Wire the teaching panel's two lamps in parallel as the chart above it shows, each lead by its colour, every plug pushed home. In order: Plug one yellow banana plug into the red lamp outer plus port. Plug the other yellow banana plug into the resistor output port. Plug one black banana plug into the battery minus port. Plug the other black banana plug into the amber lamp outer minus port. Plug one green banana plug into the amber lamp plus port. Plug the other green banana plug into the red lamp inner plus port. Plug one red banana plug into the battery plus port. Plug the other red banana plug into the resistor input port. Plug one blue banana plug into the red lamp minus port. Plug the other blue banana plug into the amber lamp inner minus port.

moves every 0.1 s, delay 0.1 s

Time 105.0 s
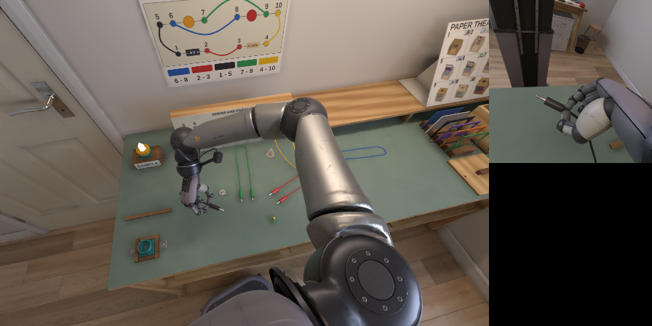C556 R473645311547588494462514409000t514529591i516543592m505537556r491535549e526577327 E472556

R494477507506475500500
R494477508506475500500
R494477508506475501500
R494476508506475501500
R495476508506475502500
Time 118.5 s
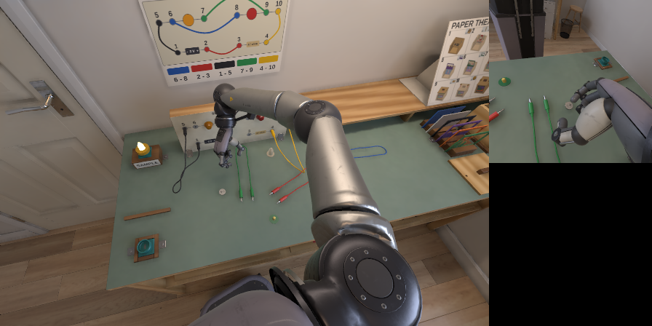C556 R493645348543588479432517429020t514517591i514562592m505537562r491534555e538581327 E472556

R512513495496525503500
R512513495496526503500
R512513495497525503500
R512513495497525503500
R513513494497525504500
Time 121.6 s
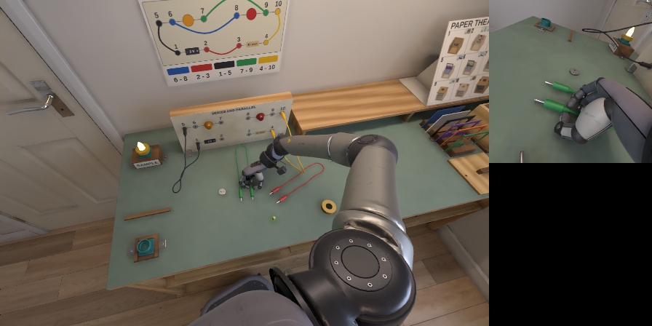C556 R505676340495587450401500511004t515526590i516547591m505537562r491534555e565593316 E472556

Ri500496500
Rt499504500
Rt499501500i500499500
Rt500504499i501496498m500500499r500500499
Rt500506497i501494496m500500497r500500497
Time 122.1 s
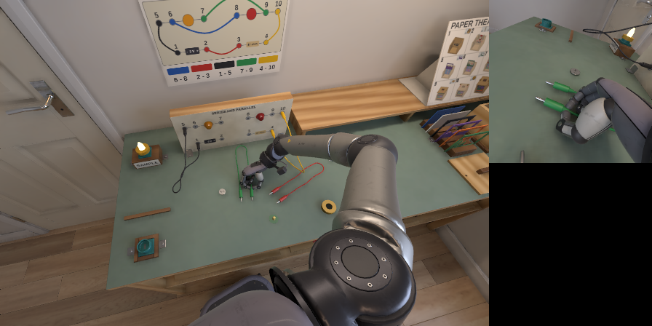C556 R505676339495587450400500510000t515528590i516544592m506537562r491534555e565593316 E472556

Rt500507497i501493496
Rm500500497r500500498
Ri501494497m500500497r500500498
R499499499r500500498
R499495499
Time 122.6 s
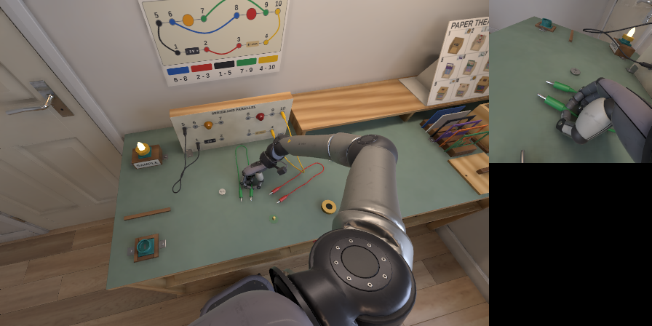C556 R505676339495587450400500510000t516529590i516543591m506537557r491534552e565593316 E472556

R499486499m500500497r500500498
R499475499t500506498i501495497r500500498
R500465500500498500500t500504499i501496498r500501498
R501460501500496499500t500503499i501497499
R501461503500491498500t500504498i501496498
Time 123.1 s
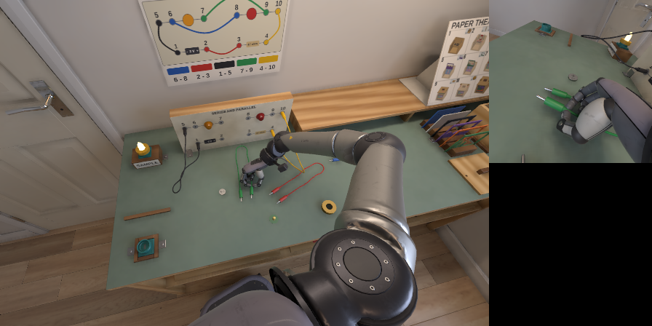C556 R505669339496587450400500509000t515529590i516543591m506537554r491535549e569588315 E472556

R502466505501487497500t500505498i500495497r500501500
R502474508501482497500t500506498r500501499e489495508
R503480509501478496500i501494496m500501499
R503484510501476496500t500504499i501496498
R504486510502475495500m500500501r500500501
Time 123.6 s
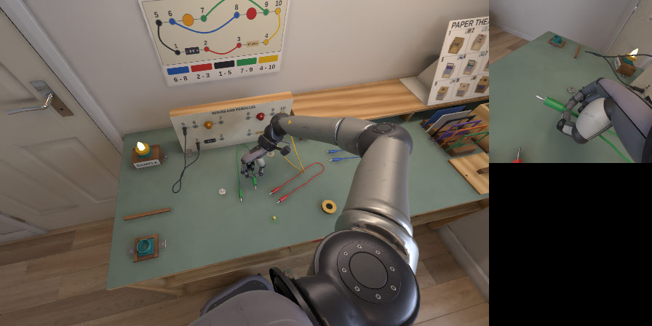C556 R506657342509587452401504488000t515529591i516543592m506538554r491536548e565585318 E472556

R504487510502475495500
R504487509502475495500m500499502
R504487509502475496500r500499501
R504487509503475496500
R504487509503474497500
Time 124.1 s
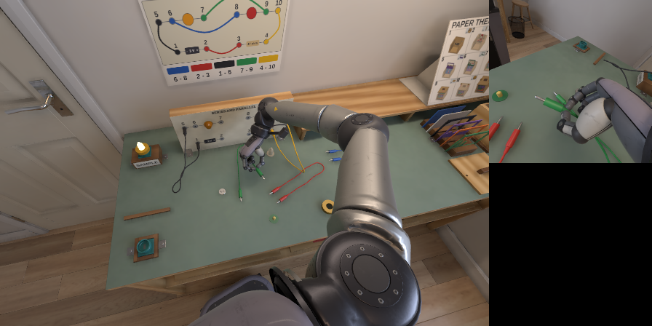C556 R509652346530587461411510455000t515529591i516543592m506537555r491535549e555583323 E472556

R504487509504474497500
R504487508504474497500
R505487508504475497500
R505487508504475497500
R505487508504475497500
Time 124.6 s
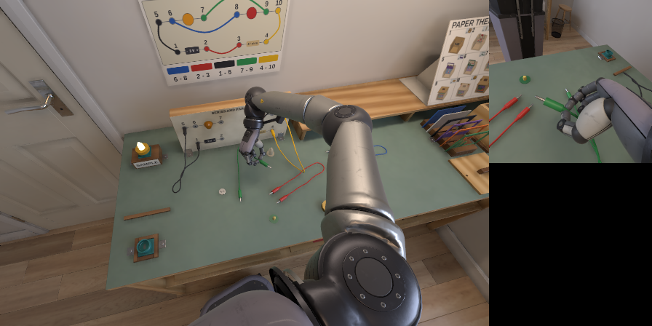C556 R511647351544587479433516428000t515529591i516543592m506537555r491535549e548580325 E472556

R505487508504475497500
R505487508504475498500
R505487508505475499500
R506487508505475499500
R506487508505474499500
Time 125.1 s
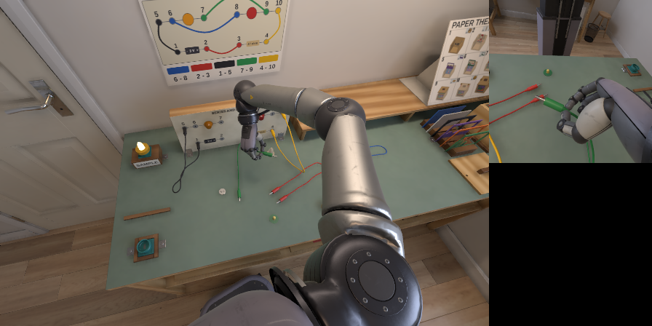C556 R514642355550587501462523411000t515529591i516543592m506537555r491535549e545576326 E472556

R506487507504474499500
R506487508504475500500
R507487508505475500500
R507487508505475500500e511494497
R507487508505475500500e511493497
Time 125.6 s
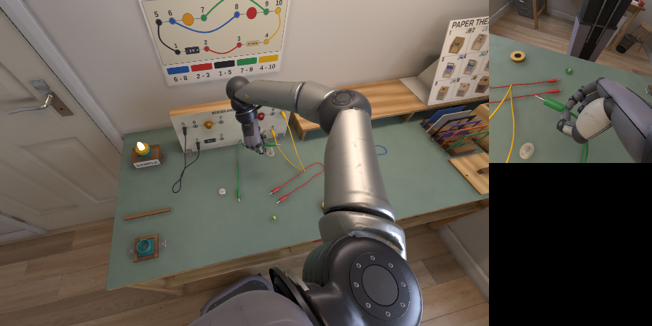C556 R517638360546586523495529404000t515529591i516543592m506537555r491535549e547572325 E472556

R507487508504475501500
R507487508504475501500
R508487508504475502500
R508487508504474502500
R508487508504474502500
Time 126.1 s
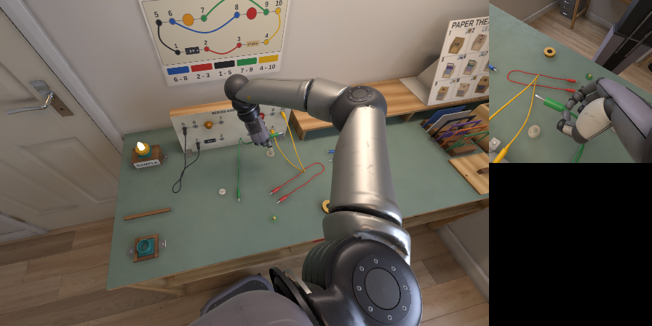C556 R519633364533585542527534410000t515529591i516543592m506537555r491535549e553569324 E472556

R508487509504474503500
R508487509504475503500
R508487509504475503500
R508488509503475503500
R508487509503475503500
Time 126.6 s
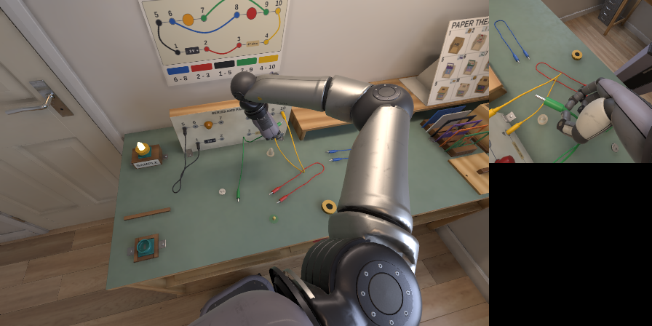C556 R522628368512583555555541427000t515529591i516543592m506537555r491535549e561566320 E472556

R508488509502475504500
R508487510502475504500
R508487510502474504500
R506486509502474504500
R501485506502474504500
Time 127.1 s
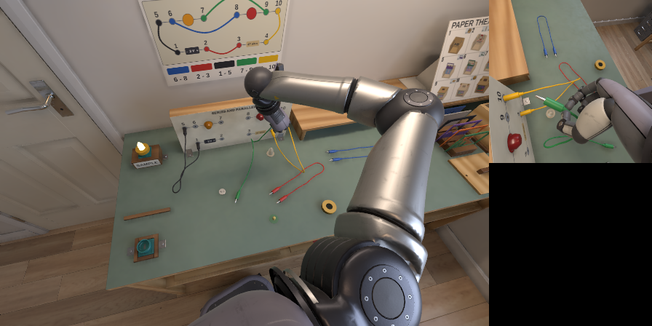C556 R525623373488581557574546451000t514529591i516543592m506537555r491535549e570566315 E472556

R495483502502475504500
R486479497502475505500
R478476491501475505500
R471474488500475505500
R467474485500475504500
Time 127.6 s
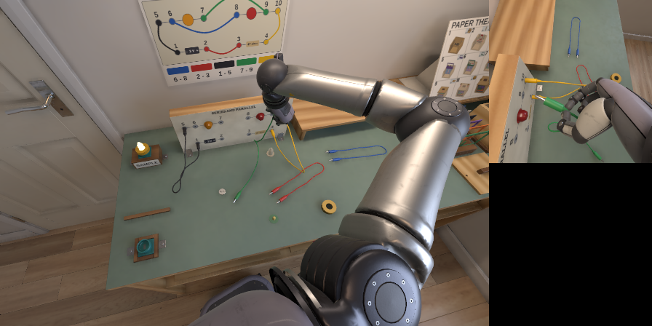C556 R520616372463579550583552480000t514529591i516543592m506537555r491535549e575565311 E472556

R465477485500476504500
R463483485500478504500
R460496485499482503500e491499507
R456510485499486503500e483499512
R453528485e475502517
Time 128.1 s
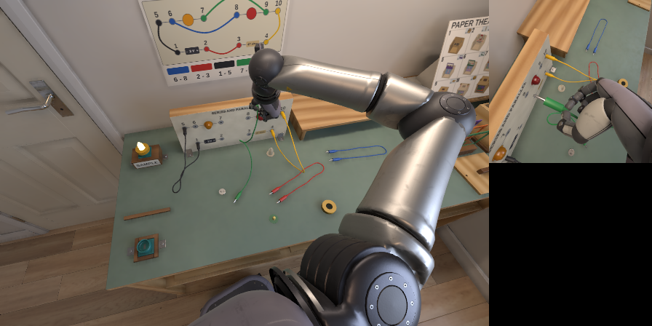C556 R505610367446577536583556505000t514529591i516543592m506537555r491535549e572564313 E472556

R451539486
R454547490500498500500
R459548496t501505498
R468548505i501495497
R477545513t501506497i501494496m500501499r500501499
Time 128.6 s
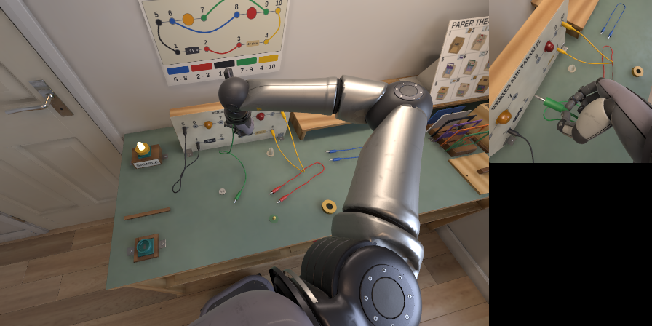C556 R487626363444576532582556509000t515529591i516543592m506537555r491535549e558565321 E472556

R485541518t501507497m500501498r500501498
R490535520i501493496
R494526517t501508496
R496518512m500500499
R498510507t501507497
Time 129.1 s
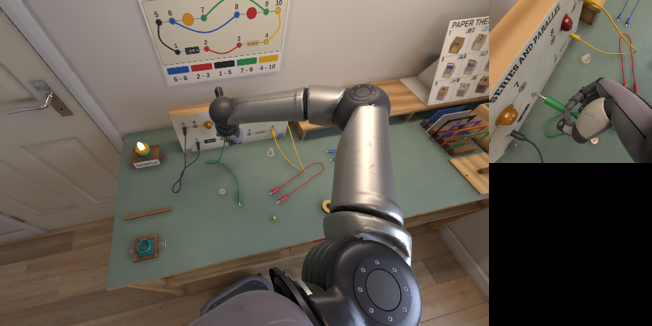C556 R482640370444576532582556509000t515529591i516542592m506538554r491536547e550570324 E472556

Rt500504498i501496498
Rm500500501r500500501
Rm500500502
Rr500499502
Rm500499502
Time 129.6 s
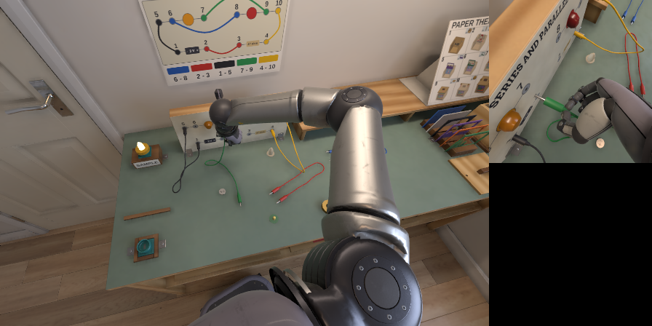C556 R481642371444576532582557509000t514529591i516543592m506538554r491536548e549571325 E472556

R500499499
R500499502498500499500
R500499505495500499500
R499499508493501499500
R498498509493501499500
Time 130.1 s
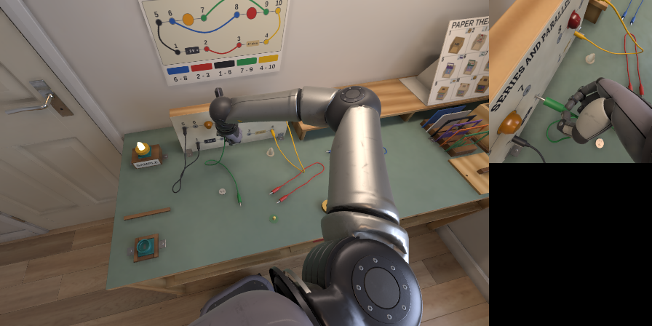C556 R482642373444578529582556507000t514529591i516543592m506537556r491535550e548571325 E472556

R498498509495500499500
R497498509497500499500
R498499507
R498499506
hold
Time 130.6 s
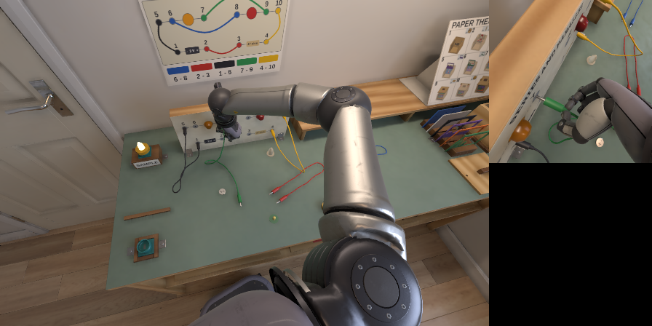C556 R481642376445580525583556504000t514529591i516543592m506537556r491535550e544571326 E472556

hold
hold
Rt501505498
Rt502506497i501495496m500501499r500501499
Rt502507497i501494496m500501498
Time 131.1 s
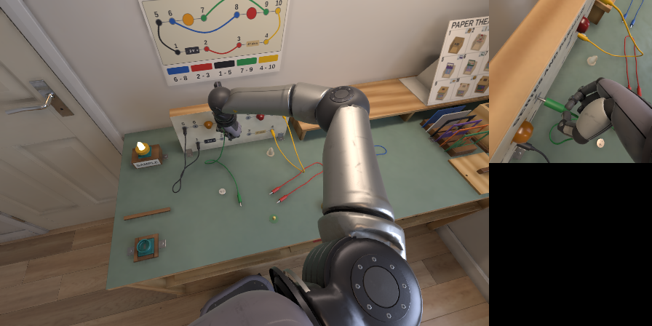C556 R481642377445580525583556504000t514529591i517543592m506537556r491535549e544571326 E472556

Ri501493496r500501498
R498499503502500501500t502508496m500500498
R496498506504500501500
R495499508505500501500
R495499510
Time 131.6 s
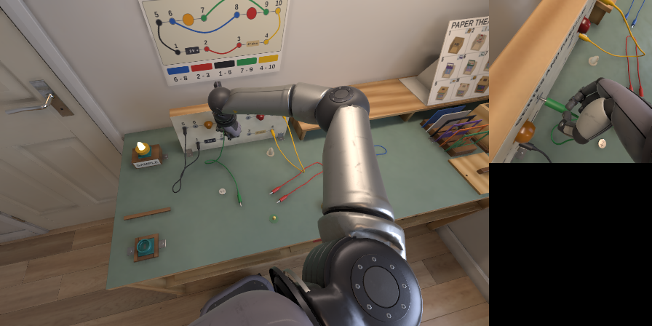C556 R480642378445579528583556505000t513529591i516542592m506537553r491536547e544571326 E472556

R495500511
R495499511502500500500
R495499511
hold
R498500503
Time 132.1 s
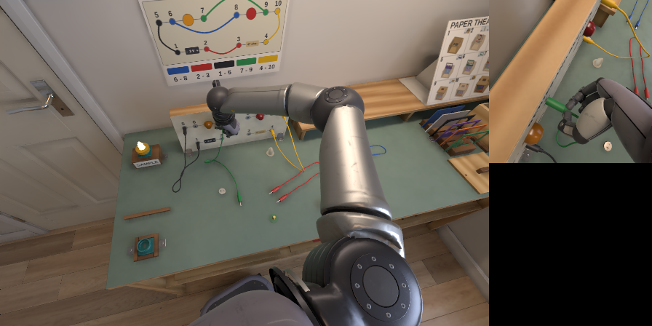C556 R479642381445578529583556507000t513530590i516543592m506537553r491536547e542572327 E472556

R500499499
R501499497499500500500
R501499495
R501499495
R501499496499500500500t501507497i501494496r500500499
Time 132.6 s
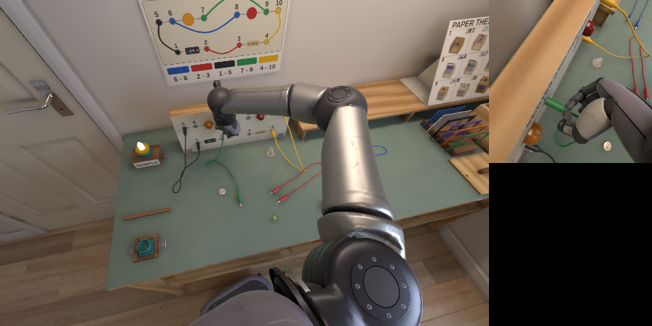C556 R480642379445578529583556506000t514529591i516542592m506537553r491536547e543571326 E472556

Rt501505498i501496498
R500499497i501495497r500500501
Rt501506497r500500501
Rt501507496i501494496
hold
Rt500503498i500500498m500500502r500499501
Rt499495500i498511500m500499506r500498505
Rt499491499i497519500m500499507r500498507
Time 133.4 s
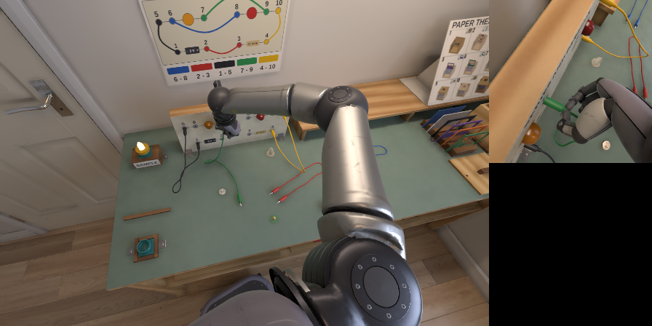C556 R480642379445578528582556506000t515529591i516543591m506537554r491535548e544571326 E472556

Rt499488501i498517501m500500504
Rm499500504r500500503
Rt500496500
Rr500500501
hold
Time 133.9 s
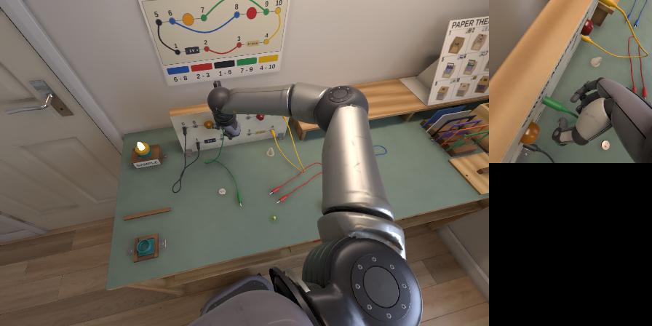C556 R480642379445578528582556506020t514517590i514562592m505536562r491534556e544571326 E472556

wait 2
R501497498
R503494497
R507486495
R511478493500501500500
R514472490500503499500
R514470487500506499500
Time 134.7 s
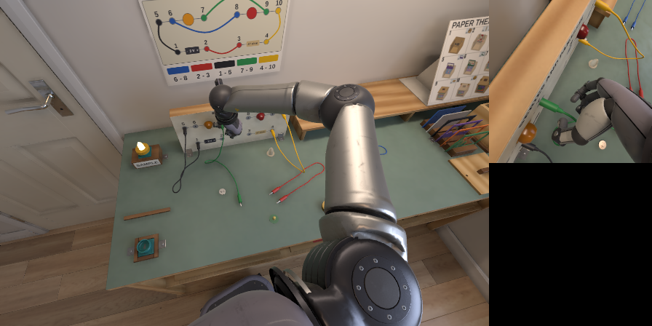C556 R483638377445578529583556505020t514517590i514562592m505536562r491534556e548569325 E472556

R511474484501511498500e512491496
R508479483501516497500e505493498
R504487482501520496500e497494500
R502492482501523495500e490495502
R500495482500525495500e486496503
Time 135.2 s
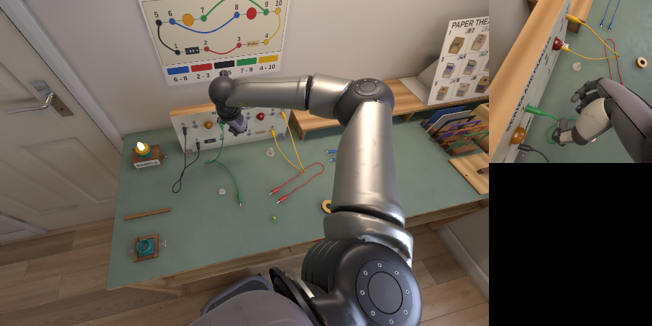C556 R487629372454580539584554490020t514517590i514562592m505536562r491534556e550565324 E472556

R500496482500525494500e485497503
R500497482500525495500
R500497482500525494500
R500497482499525495500
R500497482499525495500
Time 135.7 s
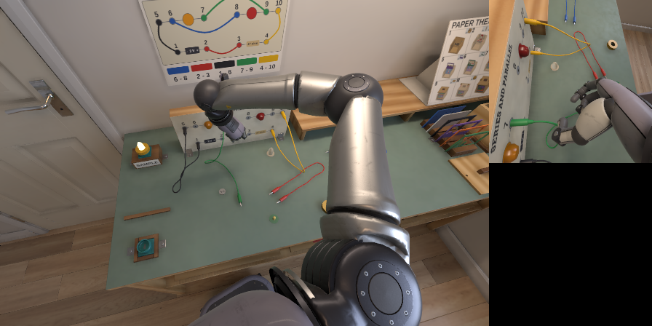C556 R488628365475582551579548462020t514517590i514562592m505536562r491534556e544564325 E472556

R500497482498525495500
R500498483498525495500
R499498483498525495500
R499498484498525495500
R499500484497526495500
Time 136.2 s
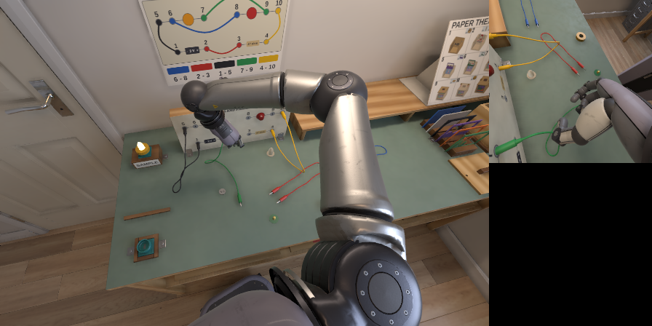C556 R489628359499584554564542435020t514517590i514562592m505536562r491534556e538564326 E472556

R500502486497526496500
R500506487497525496500
R500509489497525496500
R499511490496525496500
R499512491496525497500
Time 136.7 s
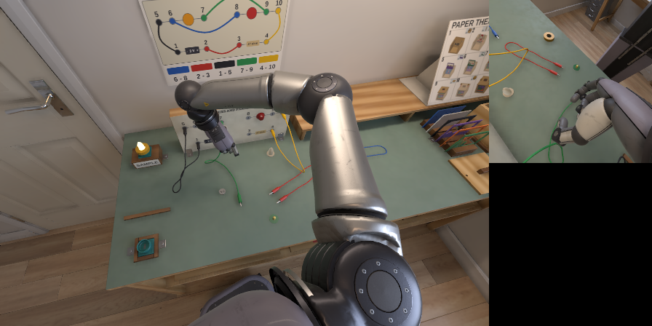C556 R490630354522586546540535415020t514517590i514562592m505536562r491534556e533566326 E472556

R499513492496525497500
R499513492496525497500
R500513492495525498500
R500513492495525498500
R500513492495525498500
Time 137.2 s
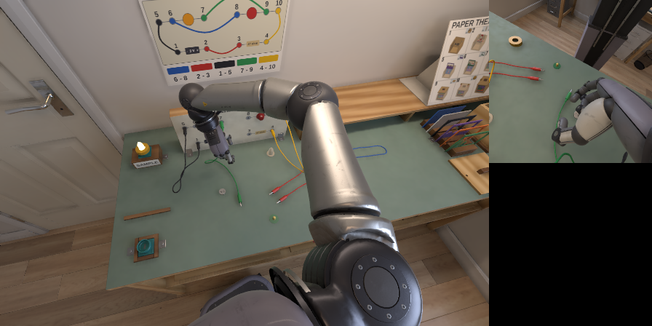C556 R490635351539587530509529405020t514517590i514562592m505536562r491534556e530571327 E472556

R500513492495525498500
R500513492495525499500
R500514492495525500500
R501514492496525500500
R501513492495525500500
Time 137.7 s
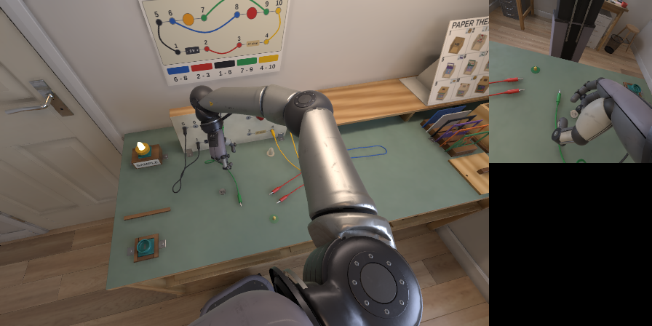C556 R491641347547588508476522405020t514517590i514562592m505536562r491534556e531576327 E472556

R501513492495525500500
R501513492495526501500e514515500
R501513493495525501500
R502513492495525501500
R502513492495525502500
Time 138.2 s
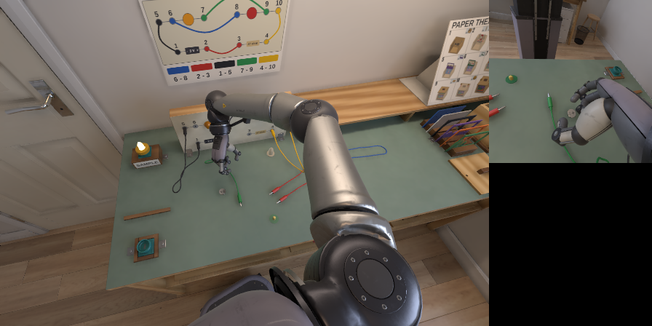C556 R491646344546588486445515418020t514517590i514562592m505536562r491534556e536581327 E472556

R503513492496525502500
R503514492496525503500
R503513492496525503500
R503513492496525503500
R503513492496525503500
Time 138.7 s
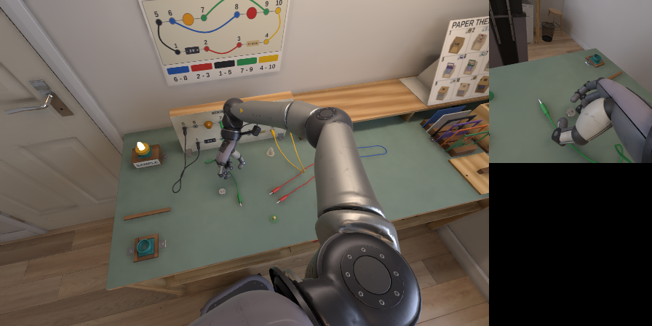C556 R492652340534588466420509441020t514517590i514562592m505536562r491534556e545584325 E472556

R503513492496525504500
R503514491497524504500
R503518492497522504500
R502524493498519503500
R502529495498514502500
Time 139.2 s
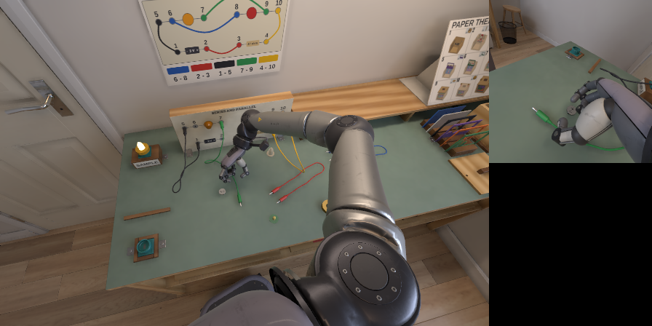C556 R492658337517587454405502470020t514517590i514562592m505536562r491534556e555588322 E472556

R501531496499510501500
R500528497
R500522498
R499514499
hold
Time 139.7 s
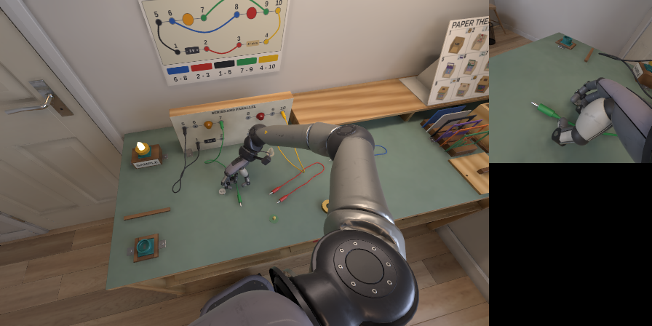C556 R493669336510586451402501480020t514517590i514562592m505536562r491534556e554592321 E472556

hold
R500500499
hold
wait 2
R500502497t500504500i500496500
R500506495t500505500i500495500
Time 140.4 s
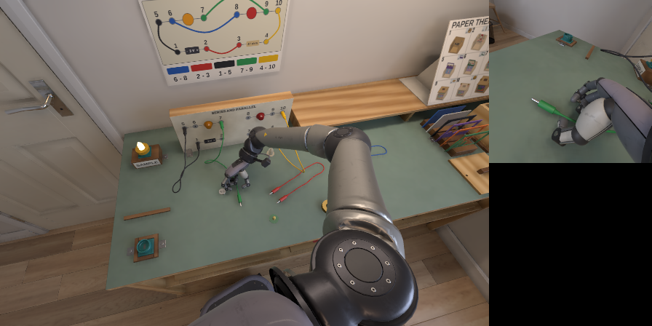C556 R493671336510587451402501480019t514518590i514561592m505536562r491534556e554593321 E472556

R501511493i501495500
R501513491i501495500
R501512492i501495500
R501509494t500502500i500495500
R500505496t501503500i500495500
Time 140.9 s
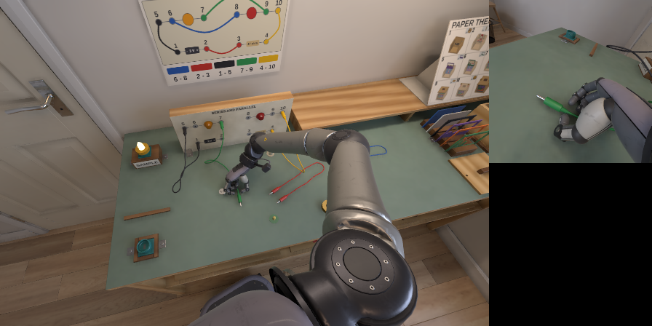C556 R493675333510586451402501480010t514522591i515553592m505536562r491534556e554595321 E472556

Rt501503500i501495500
R500502498t500503500i500495500
Rt500503500i501495500
Rt500503500i501495500
Rt500503500i501495500
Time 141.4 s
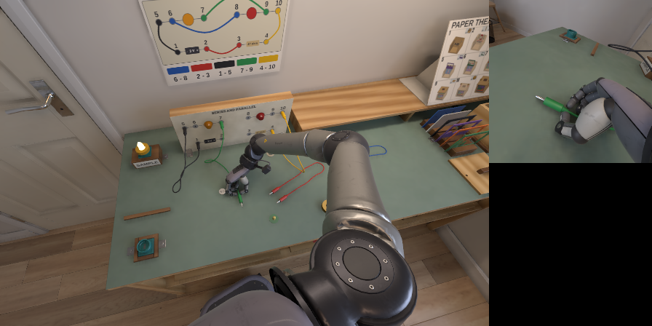C556 R493676333510587451402500481002t515527590i516546592m505536562r491534556e554595321 E472556

Rt499504500i500495499
Rt499504500i500496499
Rt500501499i500498499
Rt500504498i501496497m500500498r500500498
Rt500507497i501493496m500500497
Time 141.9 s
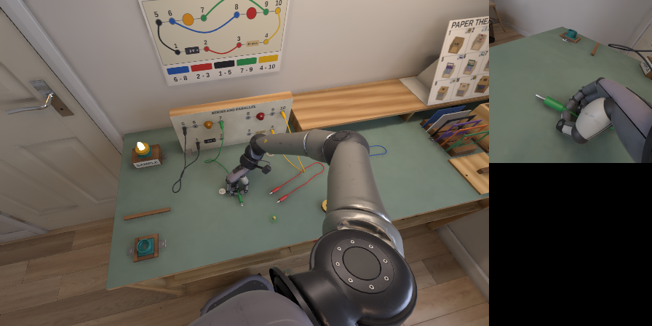C556 R493676333510587451402501481000t515528590i516543591m505536561r491534555e554595321 E472556

Rr500500497
Rm500500497
Rr500500498
hold
R499499499m501500497r500500498
